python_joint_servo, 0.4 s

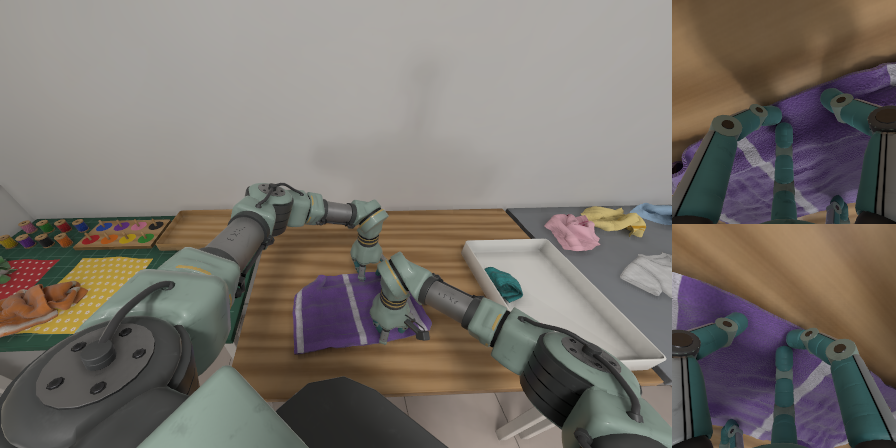R joints 68 -12 -96 67 -138 96 94, 439 155 798, 0 0 -100, -75 67 0, 30, tips 0 -47 147, 10 6 146, -10 6 147. L joints 76 38 -101 69 -117 80 -32, 571 303 797, 0 0 -100, 74 -67 0, 31, tips 0 47 147, 9 -6 146, -10 -6 146. Torso joints 398. Base. Head 37 39. Camera 94 54 1444, 62 47 -63, 61 -80 0
right.servo_j([1.195, -0.206, -1.674, 1.169, -2.417, 1.683, 1.640])
right.gripper.move(0.030)
right.move_thumb(0.000, -0.047, 0.147)
right.move_index(0.010, 0.006, 0.146)
right.move_middle(-0.010, 0.006, 0.147)
left.servo_j([1.326, 0.661, -1.759, 1.209, -2.041, 1.404, -0.554])
left.gripper.move(0.031)
left.move_thumb(0.000, 0.047, 0.147)
left.move_index(0.009, -0.006, 0.146)
left.move_middle(-0.010, -0.006, 0.146)
torso.move(0.398)
base.move(0.000, 0.000, 0.000)
head.move(0.650, 0.682)

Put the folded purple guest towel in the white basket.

right.servo_j([1.194, -0.206, -1.674, 1.166, -2.416, 1.682, 1.638])
right.gripper.move(0.031)
right.move_thumb(0.000, -0.046, 0.147)
right.move_index(0.010, 0.006, 0.147)
right.move_middle(-0.010, 0.005, 0.147)
left.servo_j([1.326, 0.656, -1.759, 1.188, -2.036, 1.405, -0.571])
left.gripper.move(0.032)
left.move_thumb(0.000, 0.047, 0.146)
left.move_index(0.010, -0.005, 0.146)
head.move(0.649, 0.682)
